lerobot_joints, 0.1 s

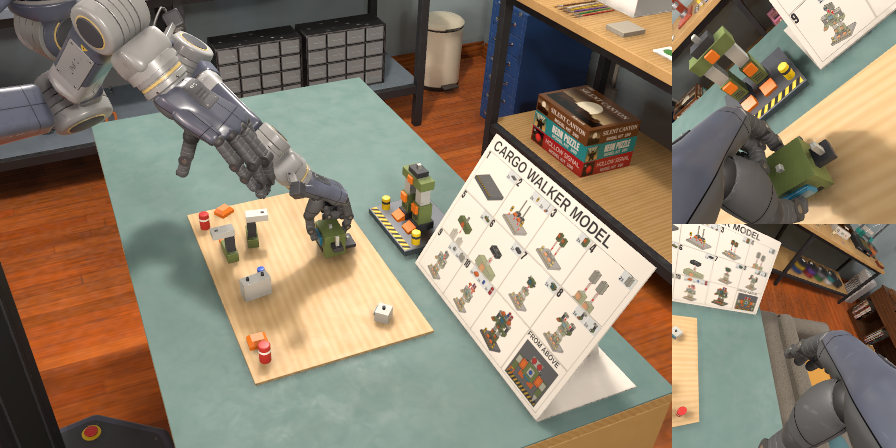R joints -66 83 51 102 -71 -97 -26, 483 -61 411, 0 0 -100, 100 0 0, 96, tips 15 -12 123, 21 106 124, 4 106 125, -13 107 122, -28 104 102. L joints 62 59 -107 88 21 -65 82, 521 320 52, 0 0 -100, -83 -55 0, 29, tips 15 -15 124, 15 -75 125, 6 -44 69, -10 -40 61, -21 -39 55. Torso joints 697. Base. Camera 827 -809 914, -20 78 -59, 97 25 -1
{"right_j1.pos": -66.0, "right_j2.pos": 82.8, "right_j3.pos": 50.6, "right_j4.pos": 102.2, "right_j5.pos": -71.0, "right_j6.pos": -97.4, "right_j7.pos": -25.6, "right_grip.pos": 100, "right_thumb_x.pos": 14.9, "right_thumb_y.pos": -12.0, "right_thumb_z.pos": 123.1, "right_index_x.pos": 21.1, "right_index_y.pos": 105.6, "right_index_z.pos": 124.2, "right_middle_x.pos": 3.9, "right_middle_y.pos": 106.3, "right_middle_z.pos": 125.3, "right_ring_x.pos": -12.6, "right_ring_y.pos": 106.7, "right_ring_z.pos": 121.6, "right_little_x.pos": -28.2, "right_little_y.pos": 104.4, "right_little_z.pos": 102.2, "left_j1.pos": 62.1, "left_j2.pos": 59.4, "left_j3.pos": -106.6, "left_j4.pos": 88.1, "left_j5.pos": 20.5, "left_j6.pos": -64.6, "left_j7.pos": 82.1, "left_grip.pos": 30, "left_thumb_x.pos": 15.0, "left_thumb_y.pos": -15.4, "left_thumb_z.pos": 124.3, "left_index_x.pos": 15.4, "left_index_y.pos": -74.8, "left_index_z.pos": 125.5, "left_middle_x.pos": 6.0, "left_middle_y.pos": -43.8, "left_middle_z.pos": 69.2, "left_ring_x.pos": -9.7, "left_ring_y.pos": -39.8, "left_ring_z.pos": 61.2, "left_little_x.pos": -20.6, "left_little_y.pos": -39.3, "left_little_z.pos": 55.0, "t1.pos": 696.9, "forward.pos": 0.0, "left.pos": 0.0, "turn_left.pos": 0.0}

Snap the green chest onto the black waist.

{"right_j1.pos": -66.0, "right_j2.pos": 82.9, "right_j3.pos": 50.6, "right_j4.pos": 102.1, "right_j5.pos": -71.0, "right_j6.pos": -97.5, "right_j7.pos": -25.6, "right_grip.pos": 100, "right_thumb_x.pos": 14.9, "right_thumb_y.pos": -12.0, "right_thumb_z.pos": 123.1, "right_index_x.pos": 21.1, "right_index_y.pos": 105.6, "right_index_z.pos": 124.3, "right_middle_x.pos": 3.9, "right_middle_y.pos": 106.3, "right_middle_z.pos": 125.3, "right_ring_x.pos": -12.6, "right_ring_y.pos": 106.7, "right_ring_z.pos": 121.6, "right_little_x.pos": -28.2, "right_little_y.pos": 104.3, "right_little_z.pos": 102.2, "left_j1.pos": 62.5, "left_j2.pos": 62.6, "left_j3.pos": -104.7, "left_j4.pos": 91.8, "left_j5.pos": 23.9, "left_j6.pos": -67.7, "left_j7.pos": 81.0, "left_grip.pos": 15, "left_thumb_x.pos": 16.1, "left_thumb_y.pos": -33.1, "left_thumb_z.pos": 121.3, "left_index_x.pos": 17.1, "left_index_y.pos": -56.9, "left_index_z.pos": 122.1, "left_middle_x.pos": 6.0, "left_middle_y.pos": -43.8, "left_middle_z.pos": 67.2, "left_ring_x.pos": -9.8, "left_ring_y.pos": -39.9, "left_ring_z.pos": 59.3, "left_little_x.pos": -20.0, "left_little_y.pos": -39.1, "left_little_z.pos": 54.5, "t1.pos": 696.2, "forward.pos": 0.1, "left.pos": 0.1, "turn_left.pos": 0.0}
